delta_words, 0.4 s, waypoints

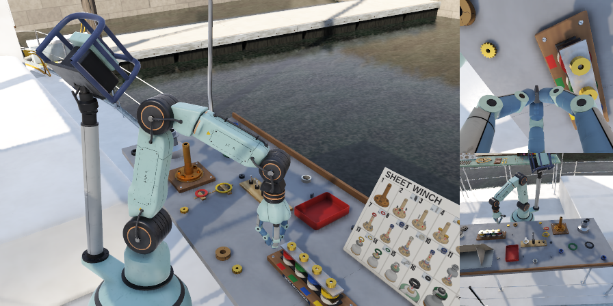R 85 810 908, -3 100 -7, 91 -1 -41, 4, tips 0 -10 146, 10 6 146, -8 5 146. Base. Camera 941, -2 49 87, 100 5 0

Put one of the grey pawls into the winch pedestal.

R left 63 down 13 away 153 tipnear 1 cw 1 tipleft 2 close 4t500505497i493496495m508496495 B500500500
